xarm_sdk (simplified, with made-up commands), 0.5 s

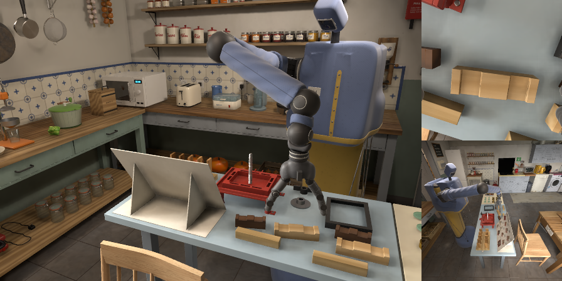R 749 102 950, -1 1 -100, -47 88 1, 152, tips 0 -92 177, 15 90 178, -15 90 178. Base. Camera 1665 417 1520, -76 -55 -33, -58 81 -3
arm.set_servo_cartesian([749.2, 102.0, 949.5, 179.4, -0.3, -152.1])
arm.set_gripper_position(850)
arm.move_thumb(0.0, -91.8, 176.7)
arm.move_index(15.2, 90.2, 178.2)
arm.move_middle(-15.2, 90.2, 178.2)
base.move(0.0, 0.0, 0.0)

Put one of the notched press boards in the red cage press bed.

arm.set_servo_cartesian([751.1, 115.1, 930.8, 179.4, -0.2, -155.6])
arm.move_thumb(0.0, -91.7, 176.7)
arm.move_index(15.2, 90.1, 178.2)
arm.move_middle(-15.2, 90.1, 178.2)
base.move(0.0, 0.1, 0.0)
